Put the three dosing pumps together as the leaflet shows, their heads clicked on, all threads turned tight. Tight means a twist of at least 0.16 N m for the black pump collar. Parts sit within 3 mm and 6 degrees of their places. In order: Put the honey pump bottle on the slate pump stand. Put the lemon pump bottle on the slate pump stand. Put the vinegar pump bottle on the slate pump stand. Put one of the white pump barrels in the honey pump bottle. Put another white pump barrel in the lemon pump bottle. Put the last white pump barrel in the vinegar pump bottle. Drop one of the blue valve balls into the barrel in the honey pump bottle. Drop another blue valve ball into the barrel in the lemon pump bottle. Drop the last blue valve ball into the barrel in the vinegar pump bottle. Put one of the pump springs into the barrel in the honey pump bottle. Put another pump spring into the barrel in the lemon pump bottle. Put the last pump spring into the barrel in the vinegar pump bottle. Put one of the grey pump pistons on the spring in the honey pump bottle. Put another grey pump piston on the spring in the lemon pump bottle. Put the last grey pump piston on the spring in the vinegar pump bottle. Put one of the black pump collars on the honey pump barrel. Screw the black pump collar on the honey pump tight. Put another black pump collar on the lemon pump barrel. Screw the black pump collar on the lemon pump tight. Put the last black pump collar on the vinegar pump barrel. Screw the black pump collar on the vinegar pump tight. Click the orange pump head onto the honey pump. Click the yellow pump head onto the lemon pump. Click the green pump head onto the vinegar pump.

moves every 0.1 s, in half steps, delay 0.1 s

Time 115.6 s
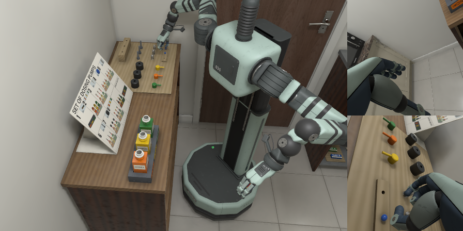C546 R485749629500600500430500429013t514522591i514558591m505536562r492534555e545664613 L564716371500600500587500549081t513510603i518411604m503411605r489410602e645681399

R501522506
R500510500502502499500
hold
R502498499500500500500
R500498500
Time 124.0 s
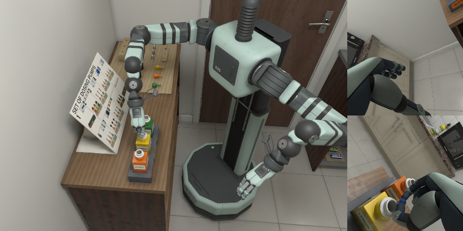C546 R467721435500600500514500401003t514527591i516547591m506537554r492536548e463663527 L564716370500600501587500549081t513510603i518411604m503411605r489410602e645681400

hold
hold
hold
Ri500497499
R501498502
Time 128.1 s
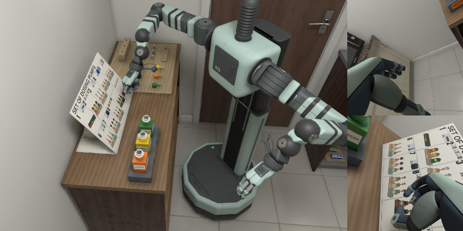C546 R448730510500600500430500429011t514523591i514556592m506537562r492534555e483668592 L564716371500600501587500549081t513510603i518411604m503411605r489410602e645682399

R503520610502536499500
R507522609500536500500t501499500
R511520609500536500500e580486543
R513520608500536500500t500499500e581480534
R515518607501536502500
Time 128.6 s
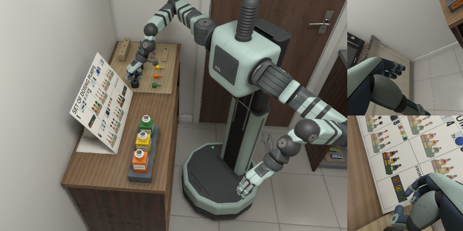C546 R449736540500600500409500458012t514522591i514557592m506537562r492534555e505666607 L564716371500600501587500549081t513510603i518411604m503411605r489410602e645682399

R518518608501536502500i500501500
R524518608502536499500
R526516607502538499500
R526516607500538500500
R530516607500536500500
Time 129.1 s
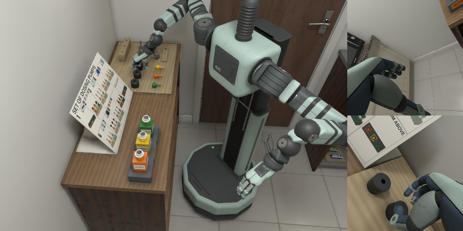C546 R454741569500600501400500492013t514522591i514557592m506537562r492534555e526662613 L564716371500600501587500549081t513510603i518411604m503411605r489410602e645681399

R533514604500534500500
R535512603500534500500
R538512604500536500500
R541510602502536499500
R545510600502534499500
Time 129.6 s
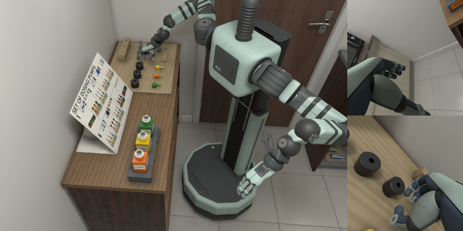C546 R463745598501600500403501526013t514522591i514557592m506537562r492534555e543660613 L564716371500600501587500549081t513510603i518411604m503411605r489410602e645681399

R547510600500534500500e530486493
R548508597501534502500e512462492
R551508595503534501500e492448493
R554506596502534499500e482450493
R554508592500532500500e473458494
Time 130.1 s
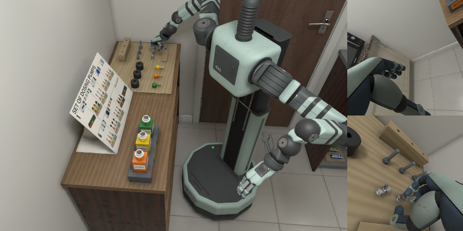C546 R476748626501600501417500556013t514522591i514557592m506537562r492534555e549652611 L565716371500600500587500549081t513510603i518411604m503411605r489410602e645682399

R552512577500530500500e477474497
R545516561500526500500
R526520534500516500500
R509522511503508501500
R501514502
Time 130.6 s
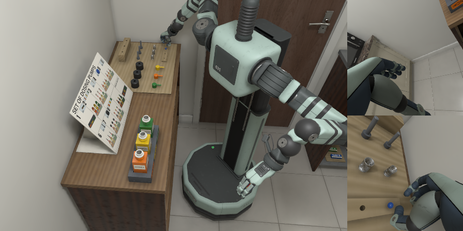C546 R488752645501600500434501575013t514522591i514557592m506537562r492534555e545648611 L564716371500600500587500549081t513510603i518411604m503411605r489410602e645681399

hold
hold
hold
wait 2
R501500497
hold
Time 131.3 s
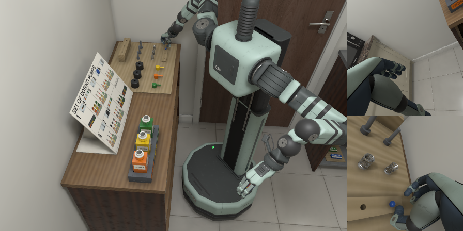C546 R488754645501600501435500576013t514522591i514557592m506537562r492534555e544649611 L564716371500600500587500549081t513510603i518411604m503411605r489410602e645681399

hold
R499500498
hold
R499502498
R500514500
R500526500
R500530500
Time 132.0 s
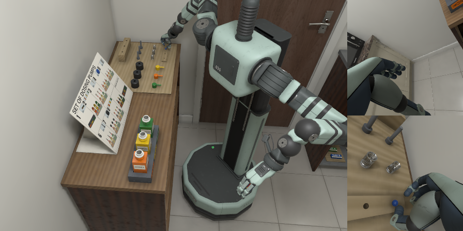C546 R488756645501600501435500576013t514522591i514557592m506537562r492534555e544650612 L564716371500600501587500549081t513510603i518411604m503411605r489410602e645681399

R499526498
R499514498
R500504500
hold
Rt500502500i500498500
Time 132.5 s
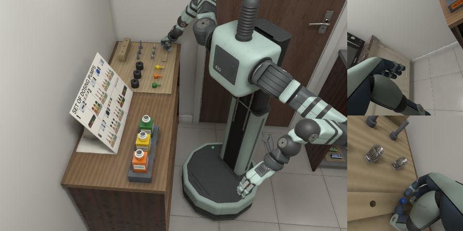C546 R488760644500600501435500576013t514522591i514557591m506537562r492534555e542654613 L565716371500600501587500549081t513510603i518411604m503411605r489410602e645681399

Rt500505500i500495500
hold
Ri500495500
Ri500495501
hold
Rt500502500i500501500
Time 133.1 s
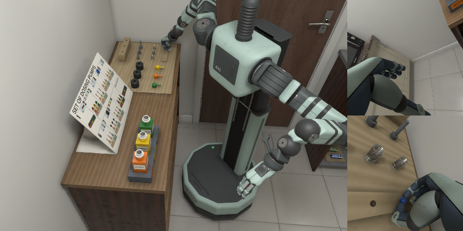C546 R488760644501600501435500576005t514527591i515552592m506537562r492534555e542654613 L565716371500600501587500549081t513510603i518411604m503411605r489410602e645681399

Ri500501500
Rt500503500
Rt500499500i500499500
Rt501501498i501496498m500500499r500500499
Rt501502498i501495498m500500497r500500497
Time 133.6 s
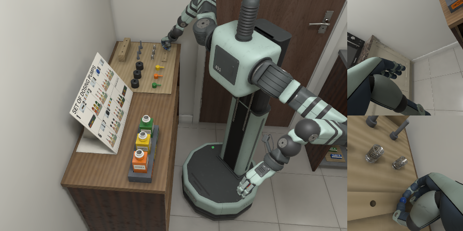C546 R488760644501600501435500576003t514528591i515552592m506537562r492534555e542654613 L565716371500600501587500549081t513510603i518411604m503411605r489410602e645681399

Rt501503498
R500496500t500502500i500498500m500500497
R500490500t500501500i500499500m500500497r500500498
R500486500r500501498
R499484498t500502499i500498499
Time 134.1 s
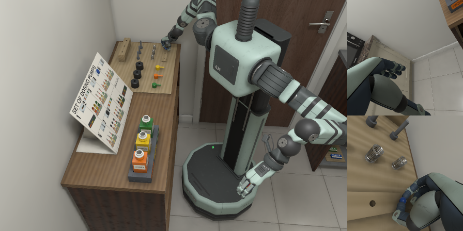C546 R488760644501600501435500576003t515528590i515550591m506537558r492534552e543654612 L564716371500600500587500549081t513510603i518411604m503411605r489410602e645681399

R500484500
R500486500
R500488500
R500490500
R500494500498500501500
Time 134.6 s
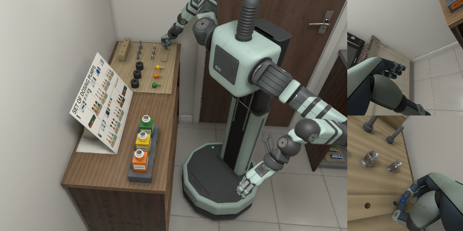C546 R488756644501600501435500576003t515528590i515550591m506537557r492535551e543651612 L564716371500600500587500549081t513510603i518411604m503411605r489410602e645681399

hold
R500498500
hold
R500498500
R498486496500498500500
R494474492500494500500
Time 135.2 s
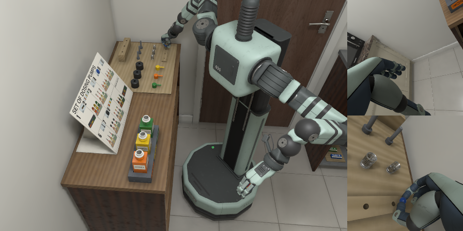C546 R488755644500600500435500576003t515528590i515550591m506537557r492535551e544650612 L564716371500600500587500549081t513510603i518411604m503411605r489410602e645681399

R480468470500484500500
R467468445500474500500
R453474425500468500500
R446482414500464500500e486490498
R444488409500462500500e483496501
